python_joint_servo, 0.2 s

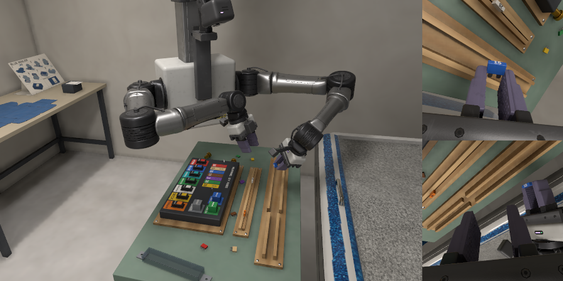R joints 94 14 -87 123 -103 78 -96, 371 77 196, 21 31 -93, -47 86 18, 35. L joints 96 50 -111 113 -59 78 -41, 387 203 101, -49 -23 -84, -87 14 47, 18. Torso joints 322. Base. Camera 1258 -381 705, -85 30 -44, 35 94 -2
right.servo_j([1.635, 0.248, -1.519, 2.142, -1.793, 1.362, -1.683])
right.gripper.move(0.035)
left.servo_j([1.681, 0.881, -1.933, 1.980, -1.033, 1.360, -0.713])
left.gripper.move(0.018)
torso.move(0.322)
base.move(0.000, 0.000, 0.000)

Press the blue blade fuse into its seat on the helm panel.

right.servo_j([1.636, 0.247, -1.530, 2.144, -1.799, 1.353, -1.676])
left.servo_j([1.596, 0.802, -1.840, 1.882, -0.857, 1.431, -0.985])
left.gripper.move(0.000)
torso.move(0.325)
